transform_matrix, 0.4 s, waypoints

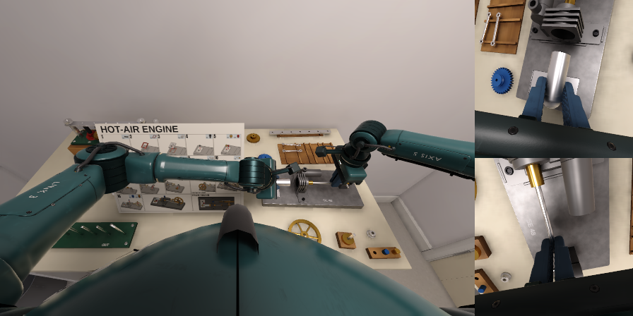R 429 -321 84, 1 -4 -100, 100 -2 1, 4. L 427 -125 86, 39 -45 -80, -89 2 -45, 22. Base. Head 0 50. Camera 106 0 593, 64 0 -77, 0 -100 0
right matrix: 0.025 1.000 0.012 0.429 0.999 -0.024 -0.038 -0.321 -0.038 0.013 -0.999 0.084; gripper: 0.004
left matrix: -0.216 -0.894 0.392 0.427 -0.892 0.017 -0.452 -0.125 0.398 -0.447 -0.801 0.086; gripper: 0.022
base: 0.000 0.000 0.000
head: 0.001 0.874

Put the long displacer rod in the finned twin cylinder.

right matrix: 0.022 1.000 0.011 0.429 0.999 -0.022 -0.029 -0.299 -0.028 0.012 -1.000 0.085; gripper: 0.000
left matrix: -0.214 -0.896 0.390 0.427 -0.892 0.016 -0.452 -0.131 0.398 -0.444 -0.803 0.079; gripper: 0.000
base: -0.001 0.000 0.000
head: 0.014 0.868
